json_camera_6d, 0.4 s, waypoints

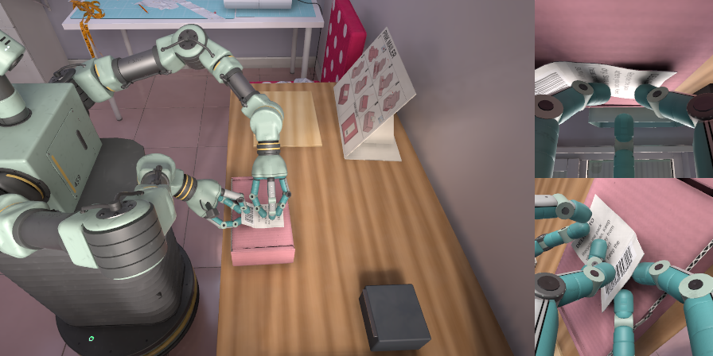R -69 90 859, 74 41 54, -67 52 52, 18, tips 0 -17 147, 15 8 147, -15 9 147. L 10 89 862, 4 99 10, 84 -9 54, 24, tips 0 19 146, 18 -11 147, -17 -10 147. Base. Camera 1586, 1 -66 -75
{"right": {"position": [-0.069, 0.090, 0.859], "rotation": [0.066, 0.747, -0.661, -0.674, 0.522, 0.523], "gripper": 0.018, "thumb": [0.000, -0.017, 0.147], "index": [0.015, 0.008, 0.147], "middle": [-0.015, 0.009, 0.147]}, "left": {"position": [0.010, 0.089, 0.862], "rotation": [-0.544, -0.063, 0.837, 0.838, -0.094, 0.538], "gripper": 0.024, "thumb": [0.000, 0.019, 0.146], "index": [0.018, -0.011, 0.147], "middle": [-0.017, -0.010, 0.147]}, "base": [0.000, 0.000, 0.000]}

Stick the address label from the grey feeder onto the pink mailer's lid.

{"right": {"position": [-0.091, 0.083, 0.849], "rotation": [0.063, 0.749, -0.660, -0.676, 0.518, 0.524], "gripper": 0.018, "thumb": [0.000, -0.017, 0.147], "index": [0.014, 0.008, 0.147], "middle": [-0.016, 0.009, 0.147]}, "left": {"position": [0.010, 0.095, 0.870], "rotation": [-0.549, -0.074, 0.833, 0.835, -0.091, 0.542], "gripper": 0.039, "thumb": [0.000, 0.033, 0.150], "index": [0.025, -0.014, 0.150], "middle": [-0.018, -0.010, 0.147]}, "base": [0.000, 0.000, 0.000]}
